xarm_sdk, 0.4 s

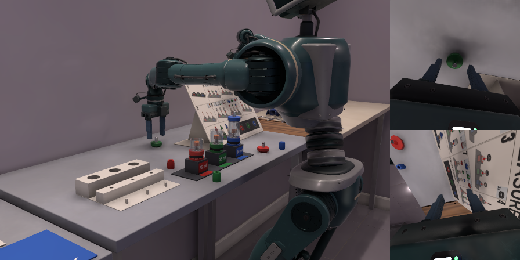R 420 -320 217, 0 0 -100, 100 1 0, 54. L 593 48 50, 0 0 -100, 0 -100 0, 61. Base. Camera -427 1144 406, 59 -78 -22, -80 -60 0
right.set_servo_cartesian([420.2, -320.2, 216.7, -179.7, 0.2, 90.3])
right.set_gripper_position(417)
left.set_servo_cartesian([593.5, 47.8, 50.3, 180.0, -0.1, 0.0])
left.set_gripper_position(475)
base.move(0.0, 0.0, 0.0)

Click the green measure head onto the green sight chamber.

right.set_servo_cartesian([420.3, -320.2, 216.7, -179.7, 0.2, 90.3])
left.set_servo_cartesian([592.4, 47.6, 19.2, 180.1, -0.1, 0.0])
